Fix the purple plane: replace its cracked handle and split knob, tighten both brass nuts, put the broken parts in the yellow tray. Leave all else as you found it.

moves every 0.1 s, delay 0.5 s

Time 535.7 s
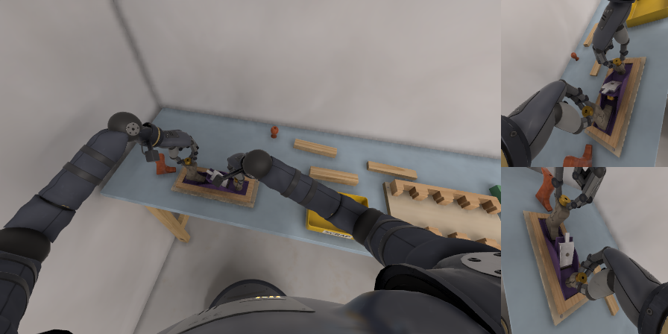C555 R490649343501600499445501583017t516531624i524563625m506563625r490540562l479539557e573619289 L447636353500600500425500433017t514471624i524439626m506438626r490460562l479460556e393598271 E491555

R500500500499446501500 L500499500500446501500
R500499500499445501500 L500500500499445501500t503487496r499499499l500499499
R500499500500449501500t500509498i499495499m500495499l500500499 L500500500499448501500t502490498i499506498m500505498e546503524
R499499500500466500500t500503499i500498499m500498499l501500500 L500499500499466501500t501496499i500502499m500502499r500499500
R499499500500489500500t501499500i500501500m500501500r500500501l500500501 L501499499499489501500t500501500i500499500m500499500r501501500l500501501
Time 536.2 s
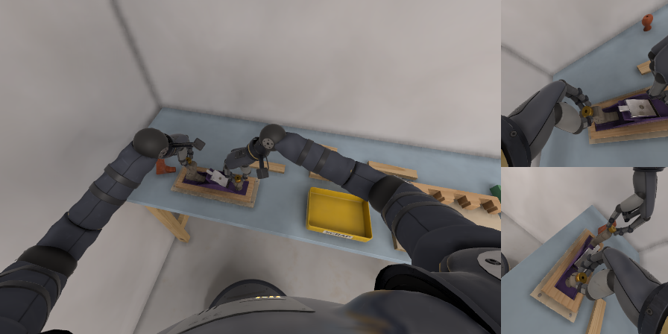C555 R490648343501600500400501501017t516531624i524563625m506563625r491540559l479540553e582604303 L448635353501600500513500401017t514471624i524439626m506438625r491459558l479460553e401609266 E491555

R500500499501519500500t500498500i500502500m500502500 L501500499499519500500t501501500i500497500m500497500
R501500499501543500500t500497500i500504500m500504500 L500500499499543500500t501503500i500496500m500496500e460495483
R501500499500552500500t500496500i500504500m500505500 L500500498500552500500t500504500i500495500m500496500
R499499499500553500500t500495500i500505500m500505500r500499503l501499502e532518475 L500500499500553500500t500506500i500492500m500494500r500501502l501501503
R499499500500552500500i499504500r500498503l500499504e519526469 L500500500500553500500t500502500r499499505l501501504
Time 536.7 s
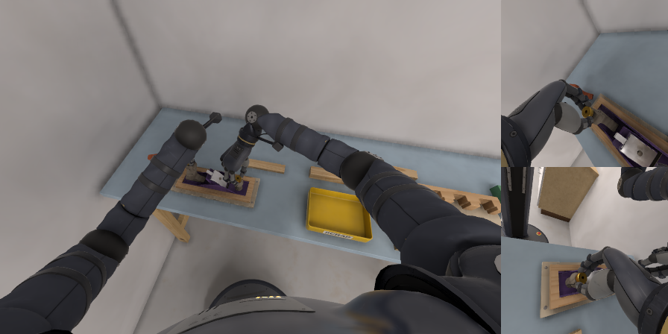C555 R490648343500600500430500429018t516530624i525563625m506563625r491541557l479541552e565596313 L447635353500600501580500440018t514472624i524439626m506438625r490458557l478459552e422614275 E491555

R499500500500552501500r500499506 L499500500500553500500i500497500r499500505l500501503
R500500500500552501500l500500503 L499500500500552499500r499501504l500500502
R500500500501551500500e488527474 L500500500499551499500r500501503l500500502
R500500500501550499500r499500502l500500502 L500499500500551499500e486476512
R499500500500550499500 L499500500500551499500r500500502l500500502
